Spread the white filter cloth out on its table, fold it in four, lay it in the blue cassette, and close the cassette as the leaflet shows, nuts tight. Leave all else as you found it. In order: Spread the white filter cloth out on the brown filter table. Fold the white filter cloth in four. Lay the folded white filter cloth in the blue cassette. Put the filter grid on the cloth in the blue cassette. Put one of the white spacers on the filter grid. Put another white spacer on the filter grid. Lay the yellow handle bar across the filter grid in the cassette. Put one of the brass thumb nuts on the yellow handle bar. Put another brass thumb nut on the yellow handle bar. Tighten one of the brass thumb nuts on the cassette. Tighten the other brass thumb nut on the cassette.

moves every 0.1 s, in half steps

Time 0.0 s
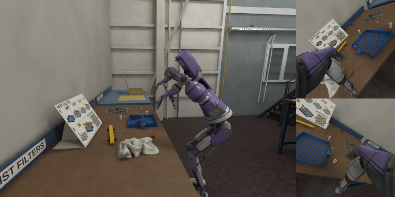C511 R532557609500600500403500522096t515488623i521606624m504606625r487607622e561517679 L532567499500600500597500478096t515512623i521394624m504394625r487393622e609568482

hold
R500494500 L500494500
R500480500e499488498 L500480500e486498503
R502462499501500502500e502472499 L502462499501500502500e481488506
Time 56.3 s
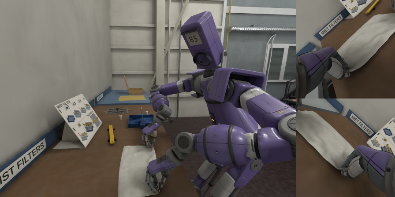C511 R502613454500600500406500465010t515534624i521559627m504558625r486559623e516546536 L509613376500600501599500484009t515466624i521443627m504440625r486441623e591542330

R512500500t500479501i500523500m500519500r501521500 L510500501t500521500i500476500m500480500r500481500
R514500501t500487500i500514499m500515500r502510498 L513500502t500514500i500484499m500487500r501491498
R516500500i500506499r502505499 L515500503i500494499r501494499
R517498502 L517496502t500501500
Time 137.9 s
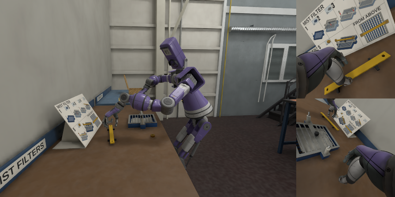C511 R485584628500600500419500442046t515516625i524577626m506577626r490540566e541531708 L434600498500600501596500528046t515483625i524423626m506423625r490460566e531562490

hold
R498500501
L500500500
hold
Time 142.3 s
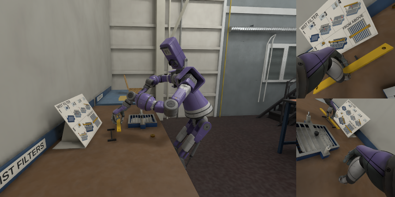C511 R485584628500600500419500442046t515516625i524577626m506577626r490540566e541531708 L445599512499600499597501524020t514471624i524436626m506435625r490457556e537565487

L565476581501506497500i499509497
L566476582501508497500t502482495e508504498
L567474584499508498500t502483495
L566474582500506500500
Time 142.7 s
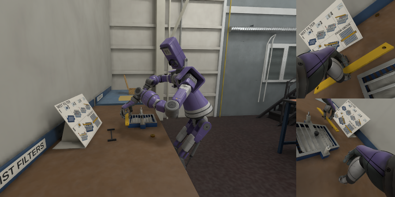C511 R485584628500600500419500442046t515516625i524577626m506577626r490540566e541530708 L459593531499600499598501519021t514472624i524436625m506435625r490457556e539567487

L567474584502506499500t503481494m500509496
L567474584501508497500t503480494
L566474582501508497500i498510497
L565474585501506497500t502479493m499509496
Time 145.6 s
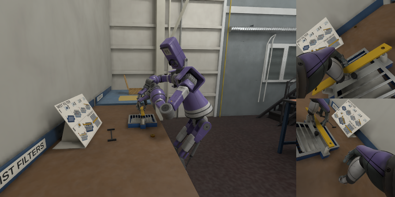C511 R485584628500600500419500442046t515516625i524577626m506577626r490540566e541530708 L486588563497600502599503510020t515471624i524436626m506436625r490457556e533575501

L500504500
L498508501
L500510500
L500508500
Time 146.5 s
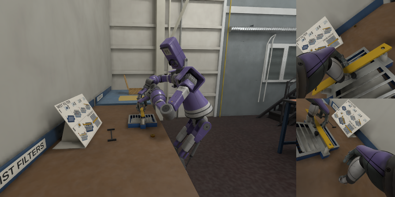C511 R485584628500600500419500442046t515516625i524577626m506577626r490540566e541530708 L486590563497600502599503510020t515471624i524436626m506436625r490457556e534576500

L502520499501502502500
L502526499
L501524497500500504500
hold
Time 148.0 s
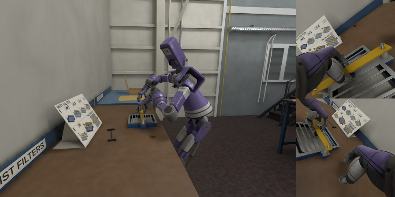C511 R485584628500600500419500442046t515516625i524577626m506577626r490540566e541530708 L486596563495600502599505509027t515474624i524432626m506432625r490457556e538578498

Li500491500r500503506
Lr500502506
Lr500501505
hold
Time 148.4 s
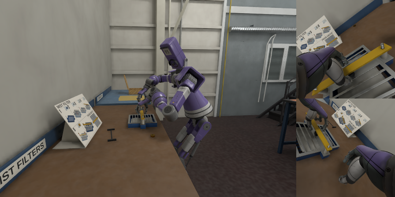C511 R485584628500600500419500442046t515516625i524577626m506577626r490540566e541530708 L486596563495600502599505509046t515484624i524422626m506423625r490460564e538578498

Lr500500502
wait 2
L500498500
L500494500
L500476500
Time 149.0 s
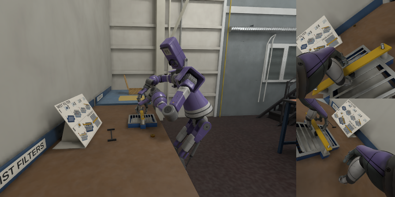C511 R485584628500600500419500442046t515516625i524577626m506577626r490540566e541530708 L486595563495600502599505509046t515484624i524422626m506423625r490460566e538578499

L500456500
L498440501
L498438501e463476511
L500460500
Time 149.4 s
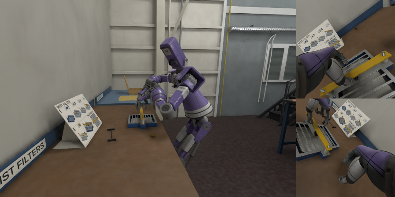C511 R485584628500600500419500442046t515516625i524577626m506577626r490540566e541530708 L486586563495600502599505509046t515484624i524422626m506423625r490460566e532574501

hold
hold
L500500500
B500500501
B503499508
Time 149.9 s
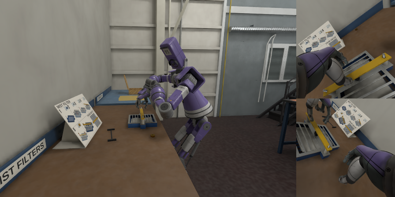C511 R485584628500600500419500442046t515516625i524577626m506577626r490540566e541530708 L486583563495600502599505509046t515484624i524422626m506423625r490460566e531573501

B510496521
B517494537
R496502500499502498500 B524492552
B528490563
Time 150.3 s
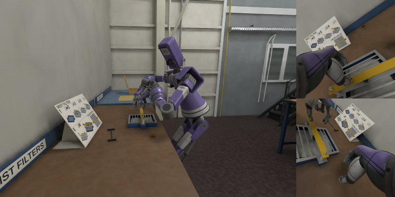C511 R473584618501600500425501434046t515516625i524577626m506577626r490540566e524530705 L482583553494600501598505520046t515484624i524422626m506423625r490460566e533573497

R499500498500500500500 B532489571
B535489577
B534489575
L499500498 B533489574
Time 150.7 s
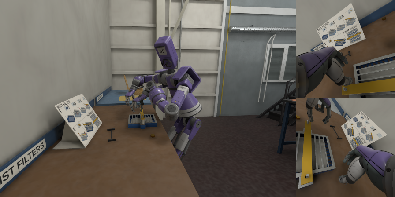C511 R455584595501600500441501419046t515516625i524577626m506577626r490540566e487530691 L478583534494600500591505540046t515484624i524422626m506423625r490460566e539573490

B530490568
B526491558
B519493543
B513496529
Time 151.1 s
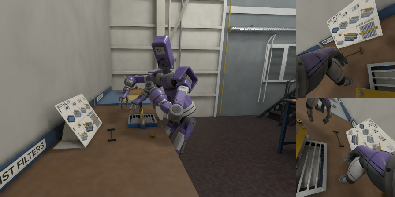C511 R446584577501600500454501411046t515516625i524577626m506577626r490540566e460530675 L477583520494600500584505554046t515484624i524422626m506423625r490460566e545573486

B506498514
hold
hold
hold
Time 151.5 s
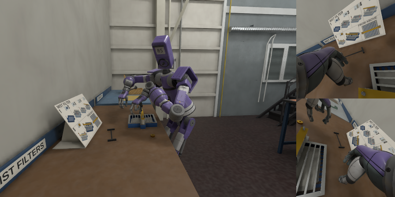C511 R446584575500600500456500410046t515516625i524577626m506577626r490540566e457530672 L478582519494600499583505555046t515484624i524422626m506423625r490460566e546573485

L500500500
hold
hold
hold
R480502509500504500500t500498500i500503500m500503500 L508504493500506500500t500503500i500497500m500497500
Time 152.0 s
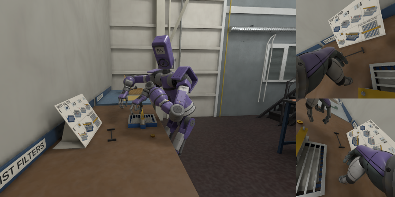C511 R445584575500600500456500410046t515516625i524577626m506577626r490540566e457530672 L478582519494600499583505555046t515484624i524422626m506423625r490460566e546573485

R456506515500508500500 L516508484500512500500
R426512527500516500500t500498500 L527514474499518498500t500502500
R406514533500524500500 L533518468499524498500
R394516540500528500500 L535520465501528497500
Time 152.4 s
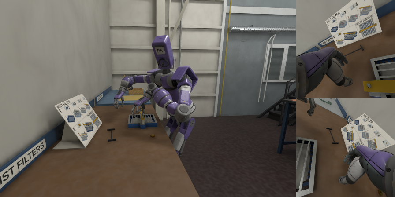C511 R432586580501600500446501416051t515514625i524580626m506580626r490540566e458530674 L482585514495600499589505545051t515486624i524420626m506420625r490460566e558572480

R392516541501528502500 L537518464501528497500
R392518541501526502500 L538518465499528498500
R391516539499526503500 L538520465499526498500
R391516539499526503500 L538520465501526497500
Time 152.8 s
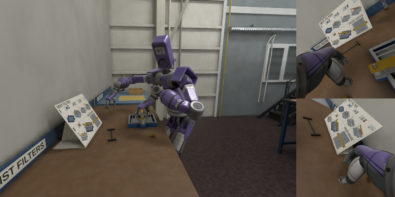C511 R410589588501600500431500427051t515514625i524580626m506580626r490540566e458531674 L490589507497600500596503526052t515486624i524420626m506420625r490460566e576565475

R394516540501526502500 L537518464501526497500
R394516540500526500500e478502473 L537518464499528498500
R391516539500526500500e475502468 L536520466499528498500
R391516539501526502500e475510463 L535518467502526499500
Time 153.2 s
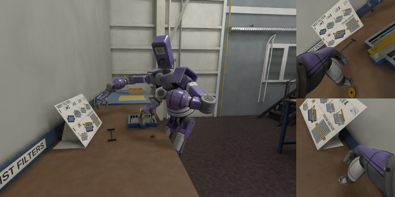C511 R388592597501600500419501441051t515514625i524580626m506580626r490540566e454532669 L498593500498600500600502507052t515486624i524420626m506420625r490460566e592554473

R391518539501526502500e473516455 L533518468501526497500
R393518538499526503500 L529516470499526498500
R395520537501526502500 L525518475499526498500
R403530535502524504500 L526528477502520499500
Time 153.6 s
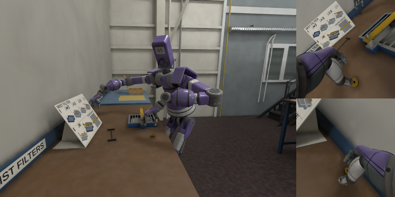C511 R366596605501600500410501456051t515514625i524580626m506580626r490540566e448535658 L504596494500600499599500488052t515486624i524420626m506420625r490460566e600543472

R415538528502520504500 L525536475502512499500
R450530516501512502500 L518528483
hold
hold
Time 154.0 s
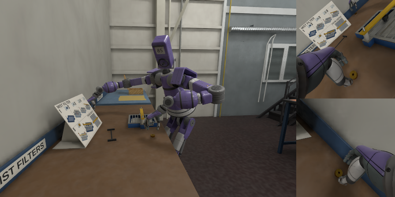C511 R355601609501600500406501465051t515514625i524580626m506580626r490540566e444539647 L507601491500600500599500483052t515486624i524420626m506420625r490460566e603540473

hold
R500520500 L498520501
R498538501 L498540501
R497546499 L499546503
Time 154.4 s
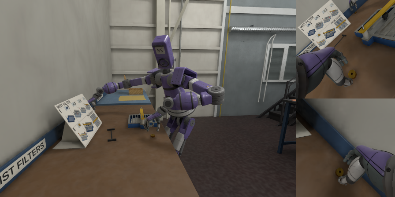C511 R355605609501600500406501465051t515514625i524580626m506580626r490540566e444541646 L507605491500600500599500483052t515486624i524420626m506420625r490460566e603542473

R499538498 L500538500
R500538500 L500538500
R500534500 L500534500
R500524500 L500524500
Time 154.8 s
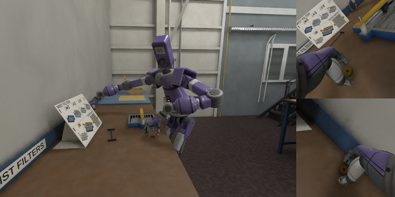C511 R355613609501600500406500465051t515514625i524580626m506580626r490540566e444545643 L507613491500600500599500483052t515486624i524420626m506420625r490460566e602546474

hold
hold
hold
Rt500506500i500495500m500494500 Lt500494500i500506500m500505500
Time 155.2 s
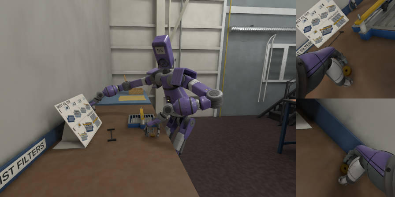C511 R355614609500600500406500465051t515514625i524580626m506580626r490540566e444546643 L507614491500600500599500483051t515486624i524420626m506420625r490460566e602547474

hold
Ri500495500m500494500 Li500506500m500505500
Rt500504500i500494500m500494500 Lt500496500i500506500m500505500
Rt500504500m500494500 Lt500496500i500507500m500504500
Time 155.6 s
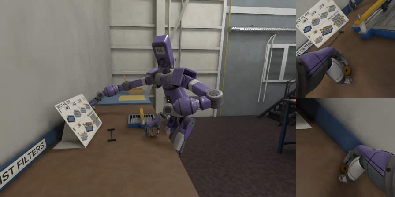C511 R355614609500600500406500465037t515520625i524572626m506571626r490540566e444546643 L507614491500600500599500483037t515480625i524428626m506427625r490460566e602547474

Rt500504500i500494500m500494500 Lt500496500i500507499m500505500
Rt500505500i500494500m500494500 Lt500496500i500507500m500505501
Rt500505500i500494500m500494500 Lt500495500i500506500m500504500
Rt500505500i500494500m500494500 Lt500500499i500501500m500505500
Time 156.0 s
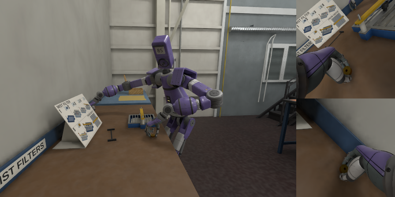C511 R355614609500600500406500465027t515524625i524566626m506565626r490540566e444545643 L507614491500600500599500483028t515477625i524435626m506433625r490460566e602547474

Rt500504499i500498499m500498499 Lm500506500
Rt501511497i499496498m500496497r500500498
Rt501518495i499493498m500493496r500500497 Lt500498500i499502499m500500499
Rt501518495i499492498m500492497 Lt501491499i499505499m500501498r500500499
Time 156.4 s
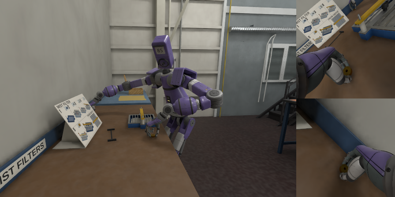C511 R355614609500600500406500465025t515526624i524566625m506565625r490540563e444546643 L507614491500600500599500483027t515478624i524435625m506436625r490460566e602547474

Ri499490498m500491497r500500497 Lt501488498i499506499m500503498r500500497
Rr500500497 Lt501488498i499506499m500504499
Li499507498m500505498r500500497
Rt501517495r500501497 Lt501488498i499508498r500500497
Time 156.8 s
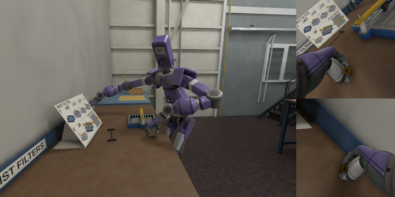C511 R355614609500600500406500465024t515526624i524566626m506565625r490540560e444546643 L507614491500600500599500483025t515476624i524435626m506436625r490460562e602547474

Lt501487497m500506498
Lr500499497
Ri498491497r500501498 Lt501486497r500499497
Li499508498
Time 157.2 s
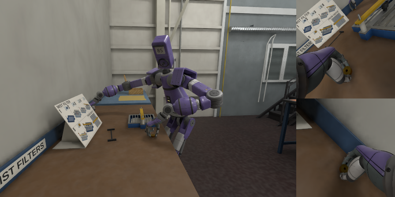C511 R355614609500600500406500465024t515526624i524565626m506565625r490542557e444546643 L507614491500600500599500483024t515476624i524436626m506436625r490459558e602547474

Lr500499498
Rr500501499
Lt501485496i499509497r500499499
Lr500499499
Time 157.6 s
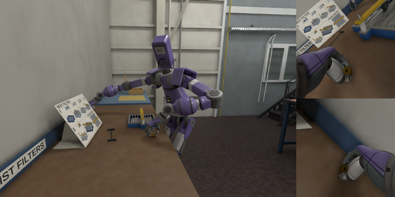C511 R355614609500600500406500465024t515526624i524566625m506564625r490543556e444546643 L507614491500600500599500483024t514476624i524436625m506436625r490458557e602547474

Lt502484496r500499499
hold
Lm499507498
Lt503483496
R499490498 L500492500498500501500
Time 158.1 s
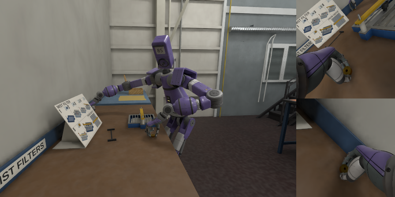C511 R355614609500600500406500465024t515526624i524566625m506564625r490543556e444546643 L507614491500600500599500483024t514476624i524436625m506437625r490457556e602547474

R498470496499500503500e508500498 L497474499i498510497e502486504
R496450497e517496486 L496456497e505476509
R497444499e519488472 L496448497499500503500e506472515
R501462502500500500500e516484459 L502460499500500500500e507476517
